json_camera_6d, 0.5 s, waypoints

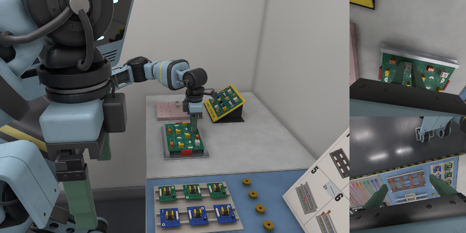R -100 81 325, 0 89 47, -10 -46 88, 110. L 76 43 1044, 0 89 46, 9 46 -88, 19. Base. Camera 570, 1 -88 -47
{"right": {"position": [-0.100, 0.081, 0.325], "rotation": [-0.995, 0.041, -0.087, -0.096, -0.463, 0.881], "gripper": 0.110}, "left": {"position": [0.076, 0.043, 1.044], "rotation": [0.996, -0.046, 0.081, 0.093, 0.461, -0.883], "gripper": 0.019}, "base": [0.000, 0.000, 0.000]}

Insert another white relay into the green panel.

{"right": {"position": [-0.100, 0.081, 0.325], "rotation": [-0.995, 0.041, -0.087, -0.096, -0.463, 0.881], "gripper": 0.110}, "left": {"position": [0.075, 0.032, 1.039], "rotation": [0.996, -0.040, 0.074, 0.084, 0.457, -0.885], "gripper": 0.025}, "base": [0.000, 0.000, 0.000]}
